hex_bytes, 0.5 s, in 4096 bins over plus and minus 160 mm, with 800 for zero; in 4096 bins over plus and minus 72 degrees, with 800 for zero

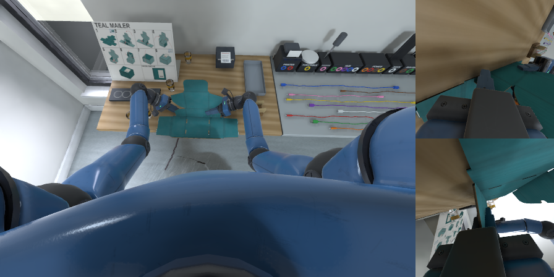R 2 728 451, -89 45 -3, -2 -10 -99, 7. L -169 754 469, 70 71 -5, 71 -70 -1, 0. Base. Camera 1562, 0 93 37, 100 0 0

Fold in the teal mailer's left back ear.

800800800800800800FFF51B87D84B7F78FB79FFBC800800800
